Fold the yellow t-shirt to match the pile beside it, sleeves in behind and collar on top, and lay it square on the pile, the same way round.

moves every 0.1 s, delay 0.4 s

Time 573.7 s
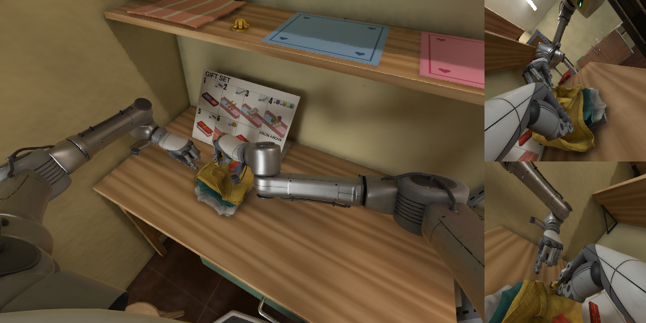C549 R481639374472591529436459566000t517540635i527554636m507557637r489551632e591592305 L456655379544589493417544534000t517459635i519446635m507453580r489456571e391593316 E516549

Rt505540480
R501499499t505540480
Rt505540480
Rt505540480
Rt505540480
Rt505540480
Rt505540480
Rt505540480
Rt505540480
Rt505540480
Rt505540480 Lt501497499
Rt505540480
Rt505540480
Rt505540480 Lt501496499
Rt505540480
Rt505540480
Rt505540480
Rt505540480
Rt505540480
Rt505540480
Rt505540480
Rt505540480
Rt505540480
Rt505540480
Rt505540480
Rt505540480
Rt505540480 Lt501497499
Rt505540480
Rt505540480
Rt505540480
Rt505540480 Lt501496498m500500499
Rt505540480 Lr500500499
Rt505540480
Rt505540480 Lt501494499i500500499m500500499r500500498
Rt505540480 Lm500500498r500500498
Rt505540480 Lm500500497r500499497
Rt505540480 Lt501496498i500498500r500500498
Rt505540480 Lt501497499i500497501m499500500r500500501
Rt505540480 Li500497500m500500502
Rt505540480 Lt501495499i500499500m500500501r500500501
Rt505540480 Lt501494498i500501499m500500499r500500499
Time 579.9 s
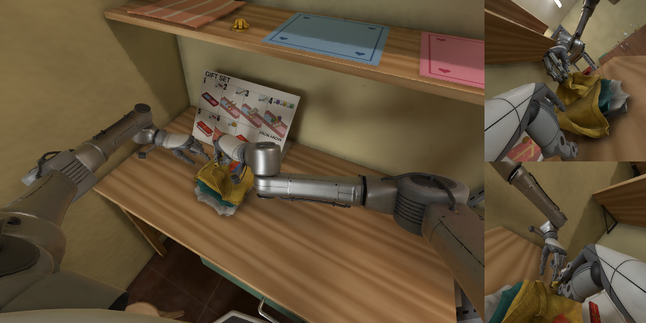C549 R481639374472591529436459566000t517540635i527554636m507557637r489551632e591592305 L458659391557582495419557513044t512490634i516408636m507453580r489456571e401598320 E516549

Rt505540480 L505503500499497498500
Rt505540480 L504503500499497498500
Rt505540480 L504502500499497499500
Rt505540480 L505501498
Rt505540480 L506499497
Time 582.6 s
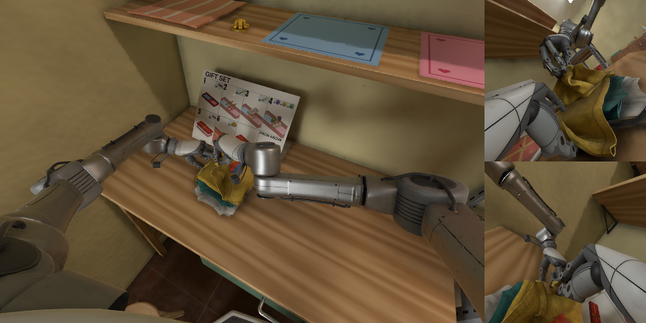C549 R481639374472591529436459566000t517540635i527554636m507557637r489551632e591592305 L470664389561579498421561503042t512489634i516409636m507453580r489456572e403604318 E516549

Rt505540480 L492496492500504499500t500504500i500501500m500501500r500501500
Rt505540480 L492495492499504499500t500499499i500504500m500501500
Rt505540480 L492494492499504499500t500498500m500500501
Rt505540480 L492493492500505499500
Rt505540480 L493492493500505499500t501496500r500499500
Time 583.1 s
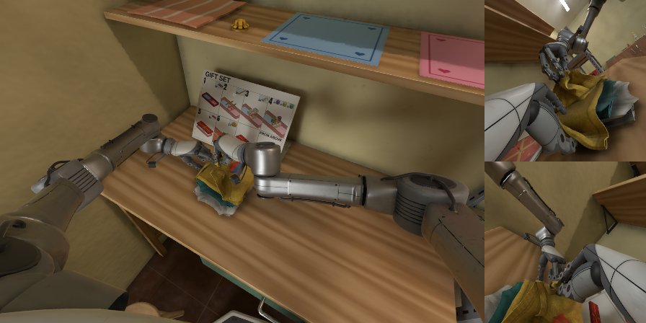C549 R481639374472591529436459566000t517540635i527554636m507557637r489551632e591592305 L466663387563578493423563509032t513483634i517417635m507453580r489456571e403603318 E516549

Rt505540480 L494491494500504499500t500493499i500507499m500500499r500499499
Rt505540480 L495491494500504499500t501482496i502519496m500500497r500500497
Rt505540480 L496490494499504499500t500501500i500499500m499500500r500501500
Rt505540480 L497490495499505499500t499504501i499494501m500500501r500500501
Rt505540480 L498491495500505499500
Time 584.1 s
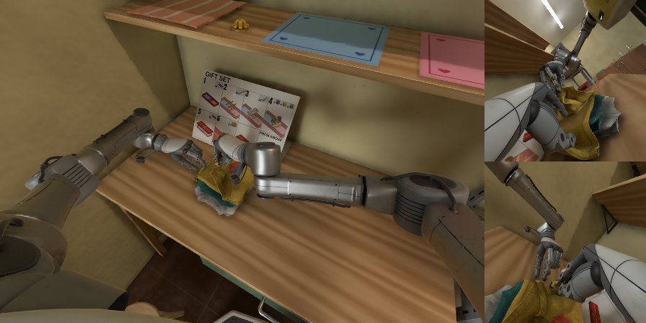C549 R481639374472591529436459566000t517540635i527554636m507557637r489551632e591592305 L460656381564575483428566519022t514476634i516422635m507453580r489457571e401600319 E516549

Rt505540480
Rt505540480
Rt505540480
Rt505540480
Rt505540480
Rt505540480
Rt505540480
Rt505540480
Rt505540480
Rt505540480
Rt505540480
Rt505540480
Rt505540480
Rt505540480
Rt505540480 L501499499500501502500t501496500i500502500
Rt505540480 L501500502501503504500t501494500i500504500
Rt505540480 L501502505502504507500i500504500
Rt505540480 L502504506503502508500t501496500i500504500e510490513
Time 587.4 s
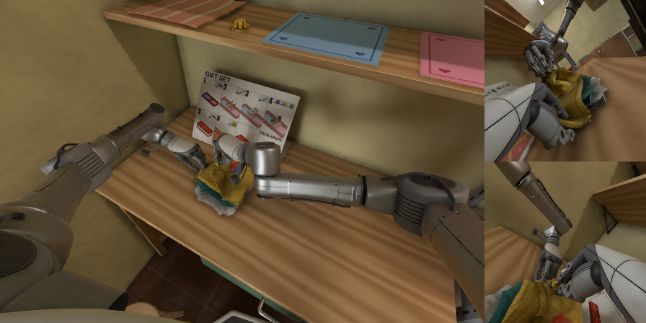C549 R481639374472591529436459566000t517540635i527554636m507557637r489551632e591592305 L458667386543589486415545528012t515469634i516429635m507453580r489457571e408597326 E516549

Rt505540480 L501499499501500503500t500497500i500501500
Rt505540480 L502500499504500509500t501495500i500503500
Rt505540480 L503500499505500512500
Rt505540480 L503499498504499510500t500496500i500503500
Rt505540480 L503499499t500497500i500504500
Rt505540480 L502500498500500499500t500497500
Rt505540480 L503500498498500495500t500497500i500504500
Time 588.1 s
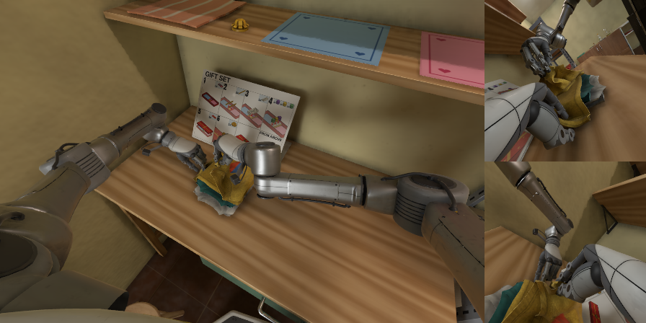C549 R481639374472591529436459566000t517540635i527554636m507557637r489551632e591592305 L458668386537592488413539529010t516467634i516430635m507453580r489457571e406597325 E516549

Rt505540480 L502499498497500492500t500497500i500504500
Rt505540480 L501499499496500489500t500497500i500504500
Rt505540480 L501500499496500488500t500497500i500504500
Rt505540480 L501500499496500488500t501497500i501504500
Rt505540480 L501500498497500490500t501497500i501504500
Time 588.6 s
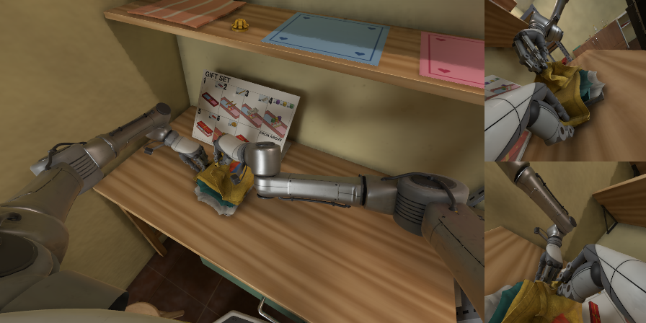C549 R481639374472591529436459566000t517540635i527554636m507557637r489551632e591592305 L458668387530595490410532530003t516462634i517435635m507453580r489457571e404596324 E516549

Rt505540480 L501499497498500494500t501497500i501505500
Rt505540480 L501498496t500496500
Rt505540480 Li500506499
Rt505540480 Lt501495500i501507498
Rt505540480 L501498497500500500500t501494500
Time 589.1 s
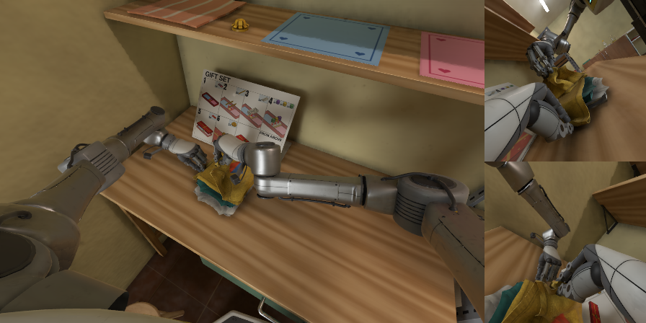C549 R481639374472591529436459566000t517540635i527554636m507557637r489551632e591592305 L459668387550585484419553526000t517458634i518441636m507453580r489457571e416598329 E516549

Rt505540480 Lt501493498i502508498
Rt505540480 Lt502480492i503522492m500500497r500500498
Rt505540480 Lt504467484i506534483r500500497
Rt505540480 Lt505463481i506538479m500500496r500500497
Rt505540480 Lt505463481i505535479m500500497r500500497
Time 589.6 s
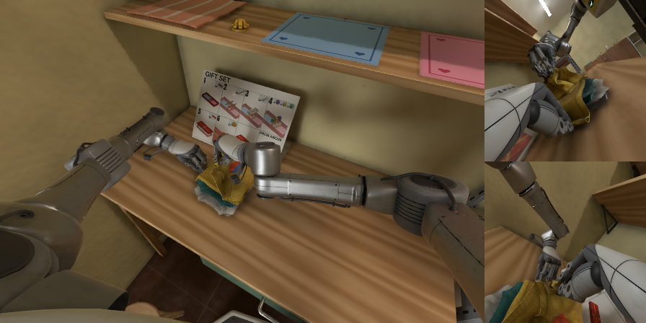C549 R481639374472591529436459566000t517540635i527554636m507557637r489551632e591592305 L459668387552584483420554526000t517457635i518442636m507453580r489457571e418598330 E516549

Rt505540480 Lt505463481m500500497r500500497
Rt505540480 L501496496t505462481m500500497r500500497
Rt505540480 Lt505462481m500500497r500499497
Rt505540480 L501497496t505462480m500500497r500499497
Rt505540480 Lt505462480m500500497r500499497
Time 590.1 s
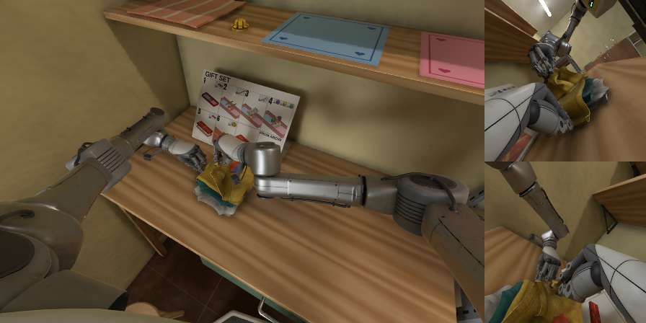C549 R481639374472591529436459566000t517540635i527554636m507557637r489551632e591592305 L459669387552584483420555526000t518455635i519447635m507453576r489457568e418598330 E516549

Rt505540480 Lt505462480m500500497r500499497
Rt505540480 Lt505462480m500500497
Rt505540480 L501496497t505462480m500499498r500499499
Rt505540480 L500493497t505462480m500499498r500498499
Rt505540480 L499491498t505462480m500499499
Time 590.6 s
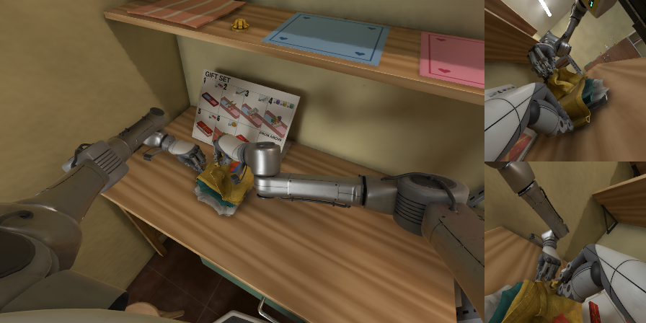C549 R481639374472591529436459566000t517540635i527554636m507557637r489551632e591592305 L460668386552584483420554526000t517456635i519446635m507453571r489456563e416598329 E516549

Rt505540480 L499490498500499501500t505462480e493495500
Rt505540480 L500490497t505462480
Rt505540480 L499490497501499501500t505462480
Rt505540480 L500491498t505462480
Rt505540480 L500492498t505462480
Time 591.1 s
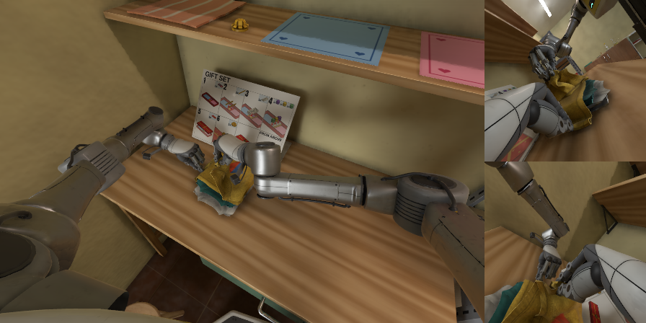C549 R481639374472591529436459566000t517540635i527554636m507557637r489551632e591592305 L459667386552584483420554526000t517456635i519446635m507452568r489453560e414598328 E516549

Rt505540480 L501494498t500498499i499499500m500500501r500501501
Rt505540480 Lt500499499i499498500m500501505r500502505
Rt505540480 Lt501493497i501505498m500501507r500503506
Rt505540480 Lt503484494i503515494m500500499r499500500
Rt505540480 Lt502491497i502508497m500500497r500499497
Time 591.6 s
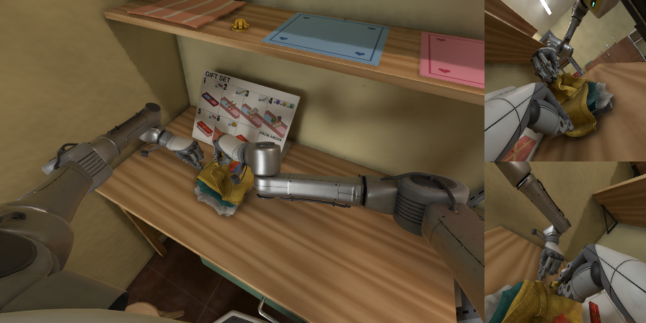C549 R481639374472591529436459566000t517540635i527554636m507557637r489551632e591592305 L459663386551585484419553526000t517456635i519446635m507452568r489453560e408597326 E516549

Rt505540480 Lt501496498i501504499m500500497r500499497
Rt505540480 L501499498r501500500
Rt505540480 L500500499i500504499m500500502r500501502
Rt505540480 Lm500500503r500501503
Rt505540480 Lt501496499
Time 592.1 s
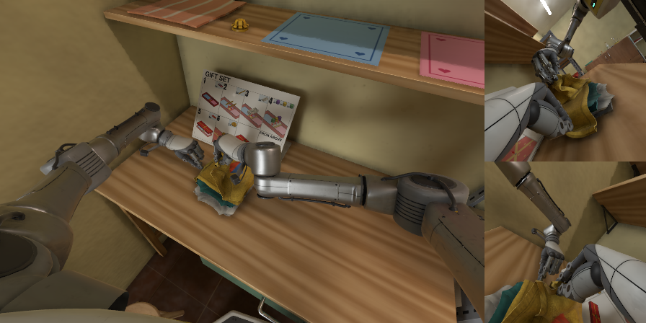C549 R481639374472591529436459566000t517540635i527554636m507557637r489551632e591592305 L459662386551585484419553525000t518455634i519444636m507452570r489454562e408597326 E516549

Rt505540480 Lm500500502
Rt505540480 L501498498
Rt505540480 L499498499501499502500
Rt505540480 L495498501502499504500t501496498i501503499
Rt505540480 L491498502503498506500
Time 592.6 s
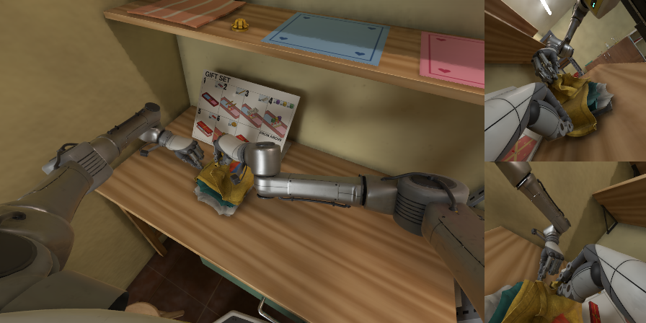C549 R481639374472591529436459566000t517540635i527554636m507557637r489551632e591592305 L459663386551585484419553525000t517456634i519444636m507453572r489455564e408597326 E516549

Rt505540480 L487498503505498508500i500503499r500500501
Rt505540480 L485498504506497509500i500503499
Rt505540480 L484498506506497510500
Rt505540480 L484498506507497511500
Rt505540480 L483498506507497512500e485488497
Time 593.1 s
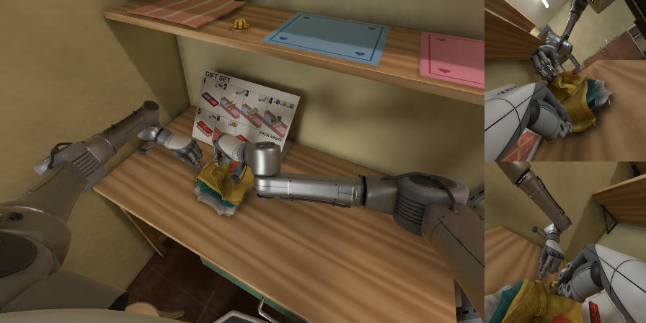C549 R481639374472591529436459566000t517540635i527554636m507557637r489551632e591592305 L455663388545588488415547525000t517457634i519444636m507453573r489455565e406596325 E516549

Rt505540480 L481499506507496512500e485487497
Rt505540480 L481499507508496512500
Rt505540480 L481499506508497512500
Rt505540480 L483499506507497511500
Rt505540480 L484499506506497510500
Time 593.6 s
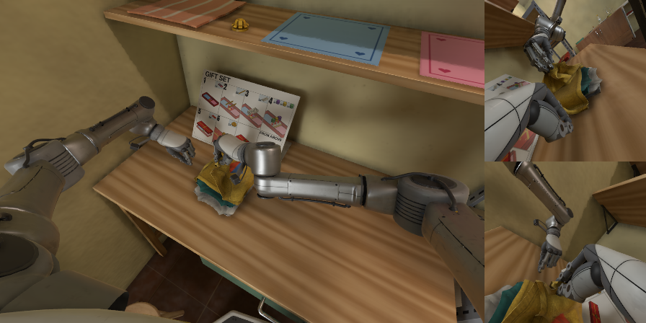C549 R481639374472591529436459566000t517540635i527554636m507557637r489551632e591592305 L446663392527596500407527524000t517457634i519444636m507453573r489455566e396591322 E516549

Rt505540480 L485499506506497510500
Rt505540480 L487499505506497509500
Rt505540480 L489499504505498508500
Rt505540480 L492498502504499506500
Rt505540480 L497498500
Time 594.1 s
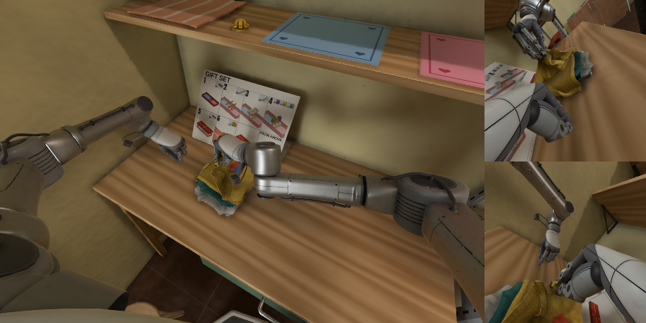C549 R481639374472591529436459566000t517540635i527554636m507557637r489551632e591592305 L435664396507599512402505521000t517457634i519444636m507453573r489455566e389586319 E516549

Rt505540480
Rt505540480 Li501502499
Rt505540480
Rt505540480 Lt500499499i500496501m500500501
Rt505540480 Lt503483495i498473504m499502515r500502505
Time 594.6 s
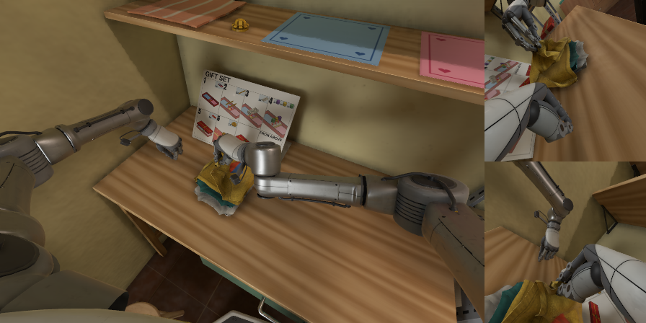C549 R481639374472591529436459566000t517540635i527554636m507557637r489551632e591592305 L430664398497598518402493518000t517457634i519444636m507453573r489455566e386583318 E516549

Rt505540480 Lt507465485i500439496m498483548r499499531
Rt505540480 Lt511450473i507415474m497430560r496463561
Rt505540480 Lt509459474i509430468m498383522r492404546
Rt505540480 Lt506475482i509462475m500398490r493395513
Rt505540480 Lt503489492i505489490r496427483
Rt505540480 Lt501495496i502496496m501487488r499474484
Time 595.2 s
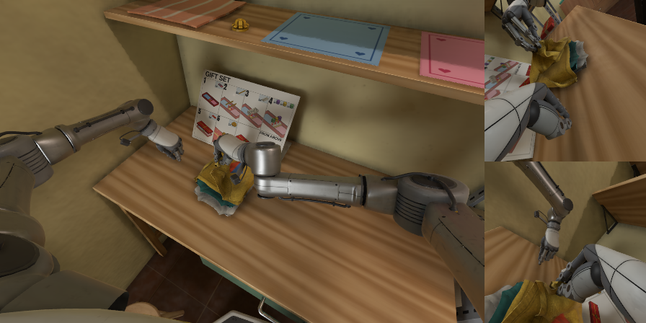C549 R481639374472591529436459566000t517540635i527554636m507557637r489551632e591592305 L430664398497598518402493518000t520442629i518417639m506455591r489458574e386583317 E516549

Rt505540480 Lt501497498i501497496m500497496r500491492
Rt505540480 L502502500i500497496r500494495
Rt505540480 L505507501498499499500t500499500i500498498r500495495
Rt505540480 L508511503t500499500
Rt505540480 L511512503t501496497
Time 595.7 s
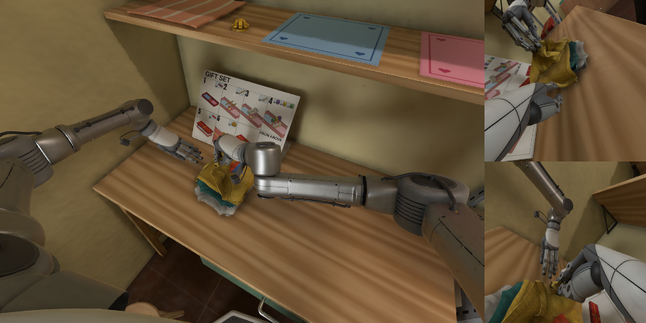C549 R481639374472591529436459566000t517540635i527554636m507557637r489551632e591592305 L431664398497598518402493518041t530400603i528348608m505336612r481350612e386583317 E516549

Rt505540480 L511511502500500500500t501498499i500499499
Rt505540480 L512509499i500499498
Rt505540480 L512506497
Rt505540480 L511503495
Rt505540480 L510501495i500499498
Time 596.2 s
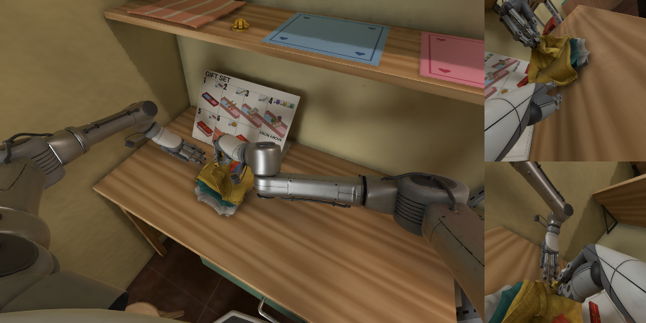C549 R481639374472591529436459566000t517540635i527554636m507557637r489551632e591592305 L433668400498599516402495517041t530397602i529344604m505335610r481344605e390586320 E516549

Rt505540480 L509499494500500499500i500499498
Rt505540480 L508497495i501498497e502498502
Rt505540480 L505495496
Rt505540480 L504493497i501497497
Rt505540480 L502493497
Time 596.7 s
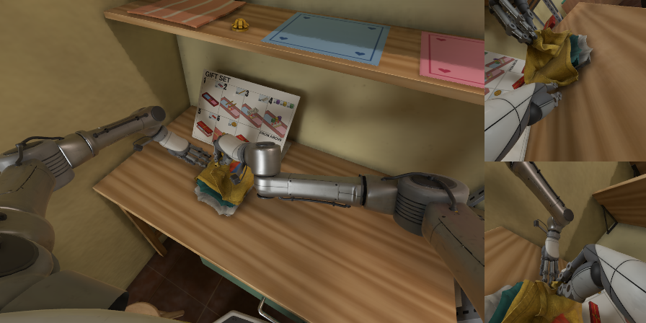C549 R481639374472591529436459566000t517540635i527554636m507557637r489551632e591592305 L439672399498599516402495517039t530396602i528346607m505335610r481344605e393589320 E516549

Rt505540480 L501492498i500497496
Rt505540480 L501492498500500499500i500498497
Rt505540480 L502491499i500499499
Rt505540480 L502490498500500501500i500501500
Rt505540480 L502489498501500502500i500501501
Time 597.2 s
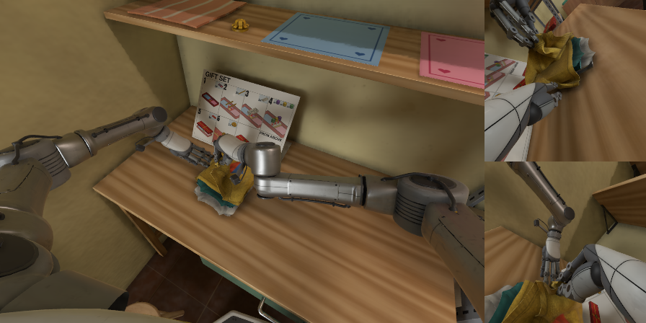C549 R481639374472591529436459566000t517540635i527554636m507557637r489551632e591592305 L441670398499599516402496517039t530396602i529346606m505335610r481344605e392588320 E516549

Rt505540480 L503490497501500503500
Rt505540480 L505491496
Rt505540480 L506492495500500502500
Rt505540480 L507494495500500502500
Rt505540480 L507495495501500503500
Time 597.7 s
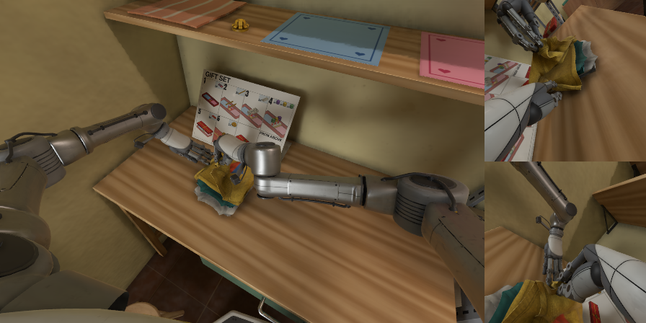C549 R481639374472591529436459566000t517540635i527554636m507557637r489551632e591592305 L442666398498599516402495517039t530396602i529345605m505335610r481344605e390585320 E516549

Rt505540480 L508496494501500503500
Rt505540480 L508496493m500499500
Rt505540480 L508497493500501502500
Rt505540480 L508498494m501499500
Rt505540480 L508498494501500502500
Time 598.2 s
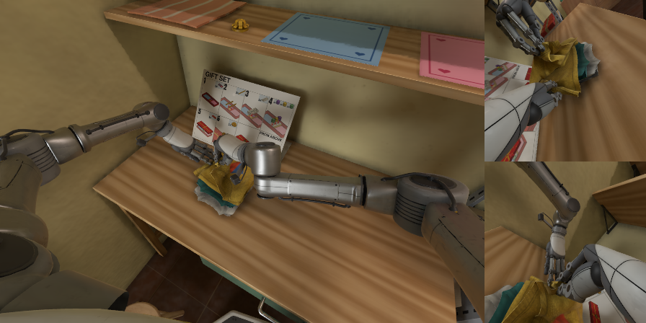C549 R481639374472591529436459566000t517540635i527554636m507557637r489551632e591592305 L444663396494598517402491517040t530396602i529345604m504335610r481344605e389583320 E516549

Rt505540480 L508498494
Rt505540480 L508498494500500502500
Rt505540480 L508498494m501500499
Rt505540480 L508498494m502500498
Rt505540480 L507498495501500502500m502499497
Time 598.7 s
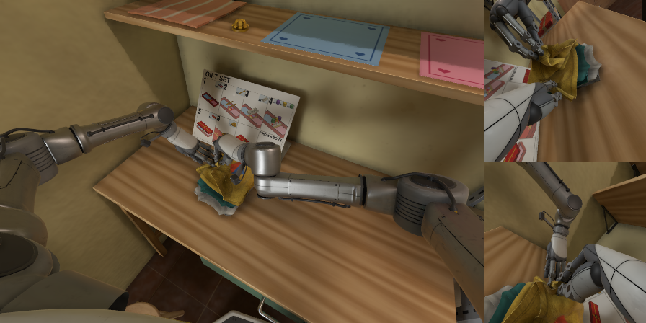C549 R481639374472591529436459566000t517540635i527554636m507557637r489551632e591592305 L448662394491598518402487517040t530396602i529345604m504334610r481344605e388583320 E516549

Rt505540480 L506499495m502500498
Rt505540480 Lm502500497
Rt505540480 Lm502499496
Rt505540480 Lm502497492
Rt505540480 Lm502496493
